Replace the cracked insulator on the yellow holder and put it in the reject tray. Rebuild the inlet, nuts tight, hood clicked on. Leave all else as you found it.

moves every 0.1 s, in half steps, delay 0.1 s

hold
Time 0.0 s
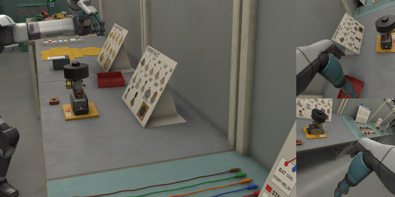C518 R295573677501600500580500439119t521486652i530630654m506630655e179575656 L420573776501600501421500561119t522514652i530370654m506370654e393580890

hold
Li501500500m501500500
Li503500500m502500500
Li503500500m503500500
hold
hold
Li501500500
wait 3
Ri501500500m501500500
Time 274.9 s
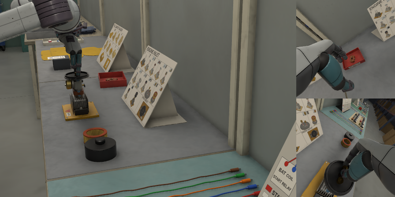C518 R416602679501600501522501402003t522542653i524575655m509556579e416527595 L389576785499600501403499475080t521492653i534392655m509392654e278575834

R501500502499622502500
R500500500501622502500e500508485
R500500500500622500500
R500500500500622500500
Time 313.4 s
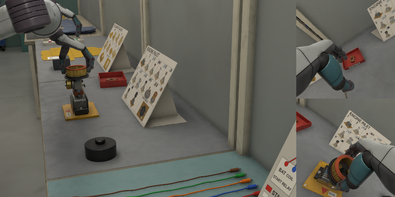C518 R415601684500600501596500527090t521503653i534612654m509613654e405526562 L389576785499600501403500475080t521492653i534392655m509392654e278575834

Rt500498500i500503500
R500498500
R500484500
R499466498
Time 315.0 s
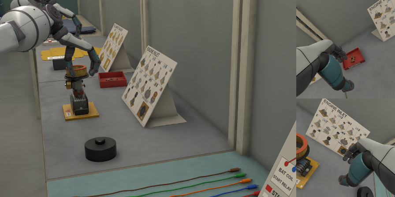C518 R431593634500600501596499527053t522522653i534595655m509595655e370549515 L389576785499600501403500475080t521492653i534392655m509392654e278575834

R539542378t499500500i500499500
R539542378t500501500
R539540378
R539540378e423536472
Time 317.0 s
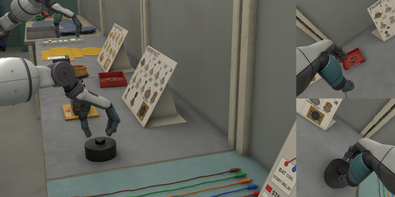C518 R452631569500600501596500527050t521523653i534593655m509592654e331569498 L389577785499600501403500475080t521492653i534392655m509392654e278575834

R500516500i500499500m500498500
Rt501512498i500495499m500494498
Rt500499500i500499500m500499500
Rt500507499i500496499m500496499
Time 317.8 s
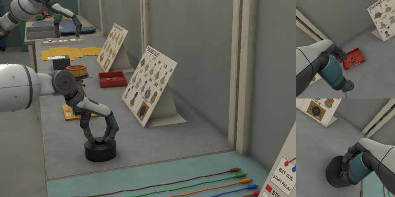C518 R452636569500600501596499527027t522536652i533582654m509584653e331570498 L389577785499600501403500475080t521492653i534392655m509392654e278575834

Ri499489498
Rt502522493i499488497m499487496
Rt502524493
hold
R500498500
R501484502
R500464506
R493444522
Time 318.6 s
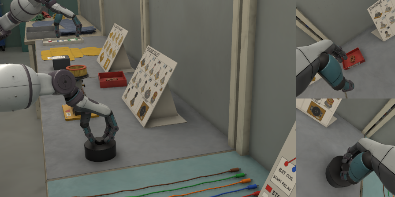C518 R452635569500600501596499527026t522536652i534581654m508583654e331570498 L389577785499600501403499475080t521492653i534392655m509392654e278575834

R486432543
R476428574
R468428601
R465430612
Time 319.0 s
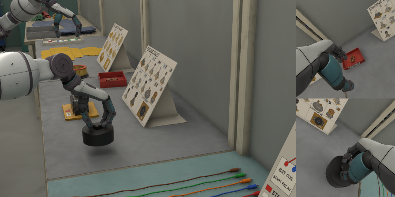C518 R449622578501600501596499527026t522536652i534581654m508583654e333568498 L389576785499600501403500475080t521492653i534392655m509392654e278575834

R464430615
R464430615
R464428615
R464430615
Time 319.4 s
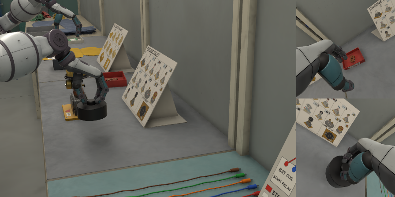C518 R441607602501600501596499527026t522536652i534581654m508583654e346562502 L389577785499600501403499475080t521492653i534392655m509392654e278575834

R462430615e588442545 Le502500499
R462430615e588434552
R462424617e591420565
R463428619e594424577
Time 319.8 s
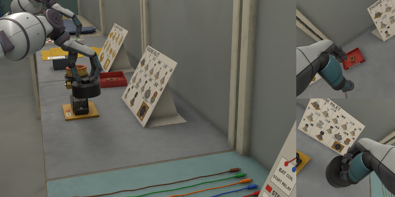C518 R434593626501600501596499527026t522536652i534581654m508583654e363552511 L389577785499600501403499475080t521492653i534392655m509392654e278576834

R464432617e592434584
R461442620e592442592
R460452624500500500500e589434605
R458466626e583432615
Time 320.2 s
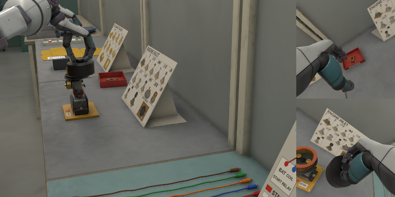C518 R425579651501600501596499527026t522536652i534581654m508583654e383537528 L389576785499600501403499475080t521492653i534392655m509392654e278575834

R461476628e574434619
R463492613e559446609
R470506590
R482520552
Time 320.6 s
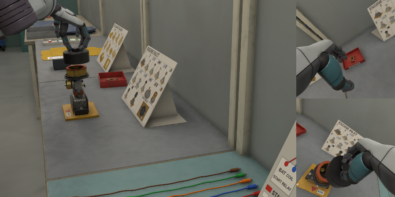C518 R417574677500600500596500527026t522536652i534581654m508583654e399524552 L389577785499600501403499475080t521492653i534392655m509392654e278575834

R493530520
R499524502
hold
hold
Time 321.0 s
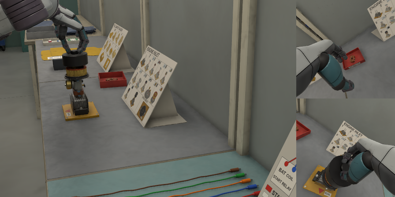C518 R414579684500600500596500527026t522536652i534581654m508583654e403523561 L389577785499600501403499475080t521492653i534392655m509392654e278575834

R498500501
Rt502524492i498488496
hold
R501508498
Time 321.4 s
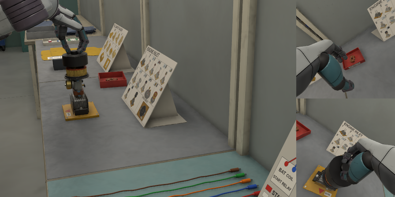C518 R414579684500600501596500527026t522536652i534581654m508583654e403523560 L389577785499600501403500475080t521492653i534392655m509392654e278575834

R499524498
R500540500
R500550500
R500548500e507518504
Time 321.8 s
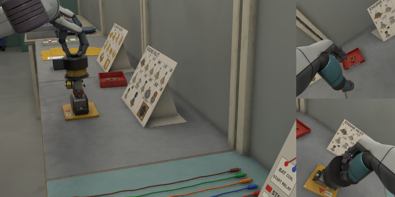C518 R414583684500600501596500527026t522536652i534581654m508583654e404526560 L389576785499600501403500475080t521492653i534392655m509392654e278575834

R500540500e505512503
R500524500
R498512499
hold
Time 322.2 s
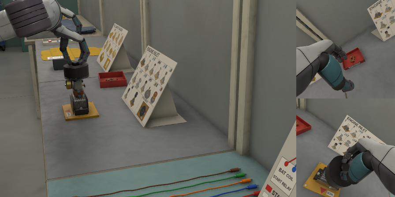C518 R414592684500600501596500527026t522536652i534581654m508583654e405529561 L389577785499600501403499475080t521492653i534392655m509392654e278576834

R500502500
hold
R500506500
R500514500
R500522500
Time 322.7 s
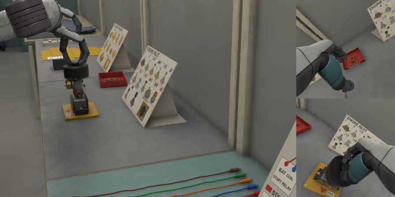C518 R414592684500600501596499527025t522536652i534581654m508583654e405529561 L389576785499600501403500475080t521492653i534392655m509392654e278576834

R500528500
R502530499
hold
hold
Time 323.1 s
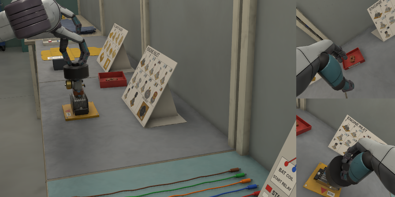C518 R414592684500600501596499527025t522537652i534582654m508583654e406530561 L389576785499600501403500475080t521492653i534392655m509392654e278576834

hold
R500524500
R500514500
R500504500
R500494500
R500490500
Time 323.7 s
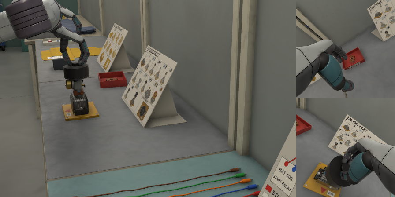C518 R414592684500600501596500527026t522537652i534582654m508583654e406530561 L389577785499600501403499475080t521492653i534392655m509392654e278576834

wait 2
R500496500t501512497i499494499m500493498
R500498500t500501500i500499500m500499500
Rt500499500i500501500m500501500
hold
Rt500500499i500501499m500501499
Ri500501500
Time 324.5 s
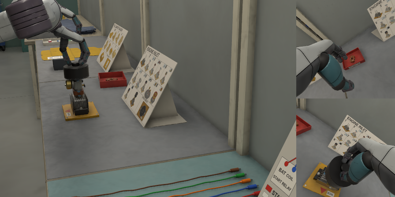C518 R414592684500600501596500527030t522534652i534583654m508585654e406530561 L389576785499600501403500475080t521492653i534392655m509392654e278576834

Rt500498500i500503500m500503500
R500498500m500503500
R499482498t500492500i500506500m500506500e495488495
R498462494t500489501i500509501m500508501e488476493
R497440474t500487501i500512501m501510501e474474472
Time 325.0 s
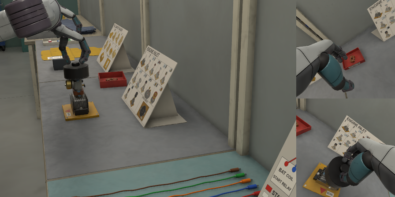C518 R414589684500600501596500527040t522529652i534588654m508590654e405529561 L389577785499600501403499475080t521492653i534392655m509392654e278576834

R495430448t500488501i500513501m501511501
R491440409t500488500i500512500m501512500
R489460379t500489500i500511500m500511500
R490472364i499506500m500506500
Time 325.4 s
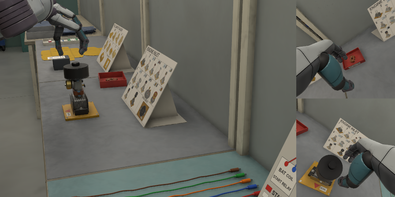C518 R413577670501600501596499527070t522514653i534604655m509604655e397526549 L389577785499600501403500475080t521492653i534392655m509392654e278575834

R487474363e406568376
R487476369e400570385
R489478379e398560402
R492484407
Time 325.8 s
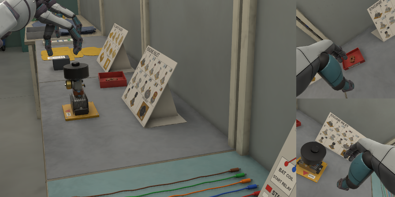C518 R410571642501600501596499527080t522508653i533609655m509608655e377539522 L389576785499600501403500475080t521492653i534392655m509392654e278576834

R495488439
R499496473
hold
hold
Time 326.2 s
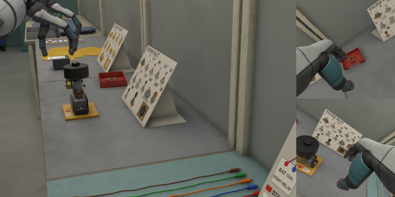C518 R409569631501600501596499527080t522508653i533609655m509608655e364546512 L389576785499600501403500475080t521492653i534392655m509392654e278575834

hold
hold
hold
hold
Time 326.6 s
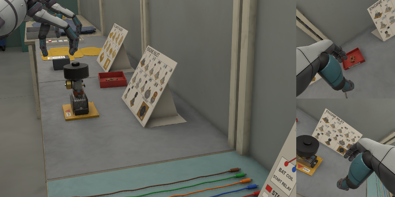C518 R409569631500600501596499527080t522508653i533609655m509608655e365546512 L389576785499600501403500475080t521492653i534392655m509392654e278575834

R500500500
hold
hold
hold
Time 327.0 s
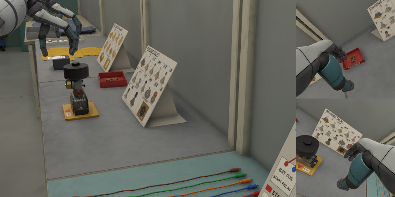C518 R409569631500600500596499527080t522508653i533609655m509608655e365546512 L389577785499600501403499475080t521492653i534392655m509392654e278575834

hold
hold
hold
hold
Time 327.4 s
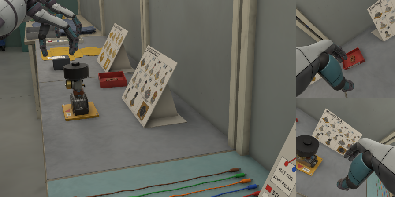C518 R409569631500600500596499527080t522508653i533609655m509608655e365546512 L389576785499600501403500475080t521492653i534392655m509392654e278575834

done
